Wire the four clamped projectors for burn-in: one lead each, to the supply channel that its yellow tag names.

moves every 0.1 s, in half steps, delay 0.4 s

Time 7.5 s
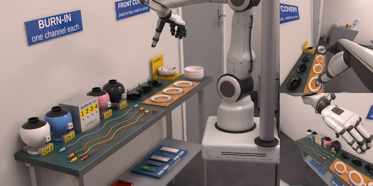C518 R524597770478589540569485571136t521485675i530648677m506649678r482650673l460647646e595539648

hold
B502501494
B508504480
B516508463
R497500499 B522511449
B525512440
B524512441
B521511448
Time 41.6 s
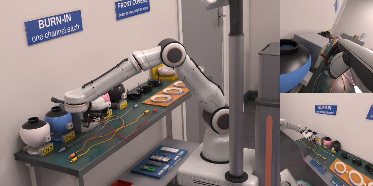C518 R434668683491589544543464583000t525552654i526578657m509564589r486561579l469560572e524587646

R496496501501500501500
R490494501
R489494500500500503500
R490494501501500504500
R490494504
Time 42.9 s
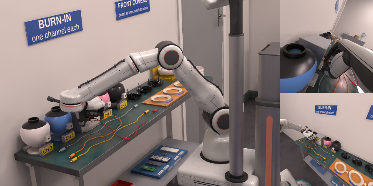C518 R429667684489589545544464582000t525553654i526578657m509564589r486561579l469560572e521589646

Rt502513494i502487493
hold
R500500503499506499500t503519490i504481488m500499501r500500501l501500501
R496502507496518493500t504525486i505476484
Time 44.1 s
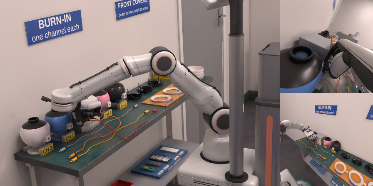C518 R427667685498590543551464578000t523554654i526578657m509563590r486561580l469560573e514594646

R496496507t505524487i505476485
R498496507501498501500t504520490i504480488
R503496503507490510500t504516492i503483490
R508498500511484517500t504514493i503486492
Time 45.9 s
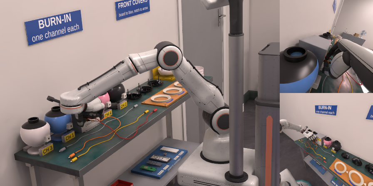C518 R427667685485587548548464580000t523552655i526579658m509564589r486561579l469560572e521589646

R519480482m500500509r500499506l502496506
R507492496500500500500r500500504l501498507
Rt500501500r500500503l501499506
R501498501m499500503l500501504
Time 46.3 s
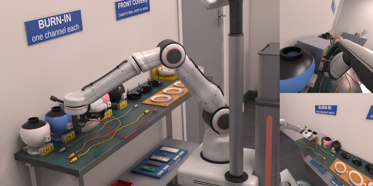C518 R430665683481585549547464580006t524547655i525585657m509563594r486558583l468559574e524587645

R504496499t500498500i500502500m499500503r500500503l501500503
R517488492500502500500r500500503
R533478488500508503500m500500502r500500503
R557472496498522507500m500499502
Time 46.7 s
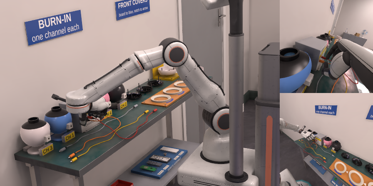C518 R431664682481585549547464580005t524548654i525585657m509563601r486557589l469555583e526586645

R573474511497534508500
R580480527497544511500m500499502
R577488538497550511500m500500501
R568492546498552510500
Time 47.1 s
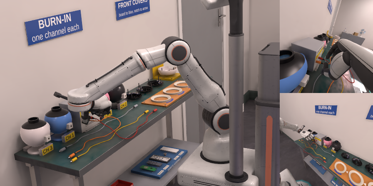C518 R436660680482585550551465578008t524546654i525587657m509563604r486557593l470555585e528585645

R562494552497554508500
R555496556497554508500
R552498558498554510500
R548502557498552510500
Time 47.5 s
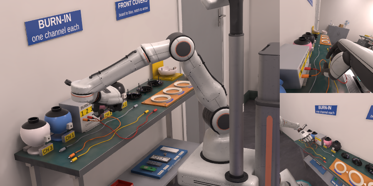C518 R453657686491585553577473558008t524546654i525588657m509562605r486557593l470555585e533582648

R546504558498552510500
R543506558500552508500
R543506558500552508500
R545510557498552510500
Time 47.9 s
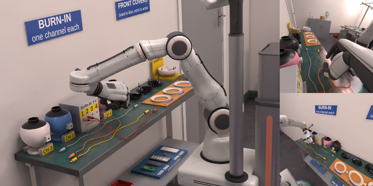C518 R465656698504585552595481524008t524546654i525588657m509562605r486557593l470555585e532582654

R548514557500550511500
R551520554500550511500
R551526551500548511500
R546534550498546513500
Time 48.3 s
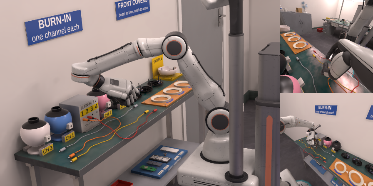C518 R475658710517587547598488485008t524546654i525588657m509562605r486557593l470555585e529583662

R540542545495542513500
R526542533494528511500
R511540523495514510500
R501522510
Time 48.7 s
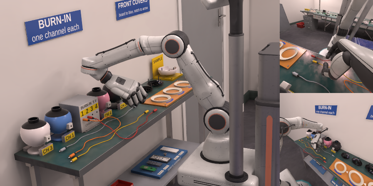C518 R486664721526589538586496450008t524546654i525588657m509562605r486557593l470555585e531584672

R500506503500500503500
R501496499
hold
hold
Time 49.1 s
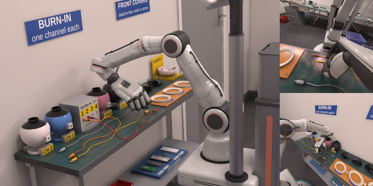C518 R490673727527592530575500434008t524546654i525588657m509562605r486557593l470555585e531585679

R501498499500500500500
R506500503497498503500
R514500509493496507500
R521504513487494509500
R524510516484492512500
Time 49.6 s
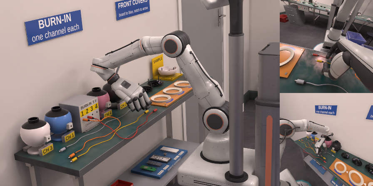C518 R490673727526592530575500434008t524546654i525588657m509562605r486557593l470555585e531585679

R524518516484492512500
R519524515485494511500
R512528510491496508500
R507526504496500504500
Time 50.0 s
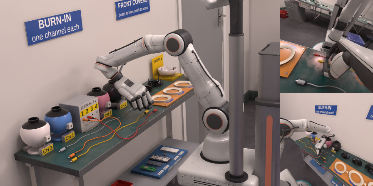C518 R492674729520595524578500437008t524546654i525588657m509562605r486557593l470555585e534584679

R506518500
hold
hold
Rt500502500i500497500
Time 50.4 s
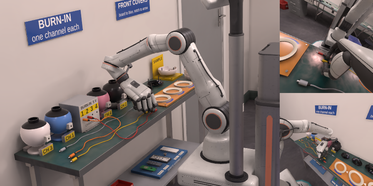C518 R495680731512598516580500440008t524546654i525588657m509562605r486557593l470555585e537583681

Rt500505500i500495500
hold
Ri500495500
Rt500502500i500495500
Rt500502500
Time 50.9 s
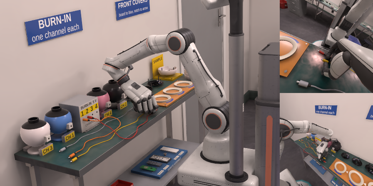C518 R495682731512598515580499440007t524546654i525587656m509562605r486557593l470555585e537584682

R500500500t500503500i500495500
Rt500498500i500495500
Rt501502499i501497498
Rt501508497i501492496m500500496r500500497l500501497
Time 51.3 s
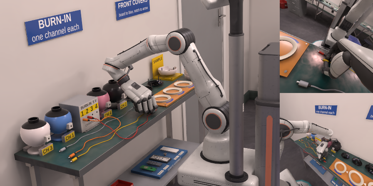C518 R496682731512598515580499440000t524551654i526582657m509562605r486557593l470555585e537584682

Rt502514494i503488493m500499495r500500496l501500496
Rm500500495r500500496l501501496
R501496499m500500495r500500496l501501496
R500480497501496501500t501512495m500500495r500500496
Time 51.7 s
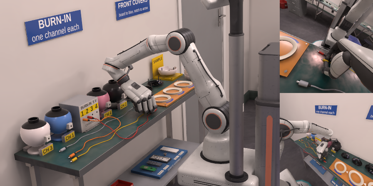C518 R495682731512598515580500440000t524550654i526579657m509562605r486557593l470555585e537584682

R496462496504492499500i501488494m500500496r500501496l500501497
R486446485510484496500m500500496r499501496l500501497
R477436475517474495500t502512494m500500496r499501496l500501497
R469436464523464495500
